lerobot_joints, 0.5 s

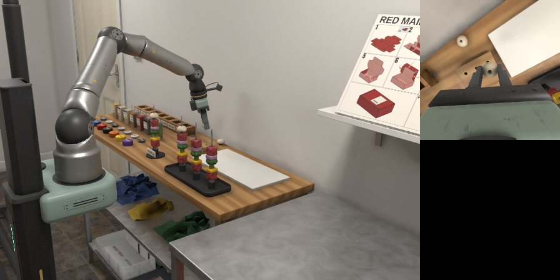R joints -47 48 -47 87 34 50 20, 640 145 1002, 20 -9 -98, -45 -89 -1, 33. Torso joints 578. Base. Camera -403 -1340 1532, 55 77 -31, 81 -58 0
{"j1.pos": -46.7, "j2.pos": 48.0, "j3.pos": -47.4, "j4.pos": 87.3, "j5.pos": 33.9, "j6.pos": 49.9, "j7.pos": 19.7, "grip.pos": 30, "t1.pos": 577.7, "forward.pos": 0.0, "left.pos": 0.0, "turn_left.pos": 0.0}

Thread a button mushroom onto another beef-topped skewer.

{"j1.pos": -50.3, "j2.pos": 30.2, "j3.pos": -53.7, "j4.pos": 105.7, "j5.pos": 25.8, "j6.pos": 46.3, "j7.pos": 9.2, "grip.pos": 28, "t1.pos": 577.0, "forward.pos": 0.0, "left.pos": 0.0, "turn_left.pos": 0.0}
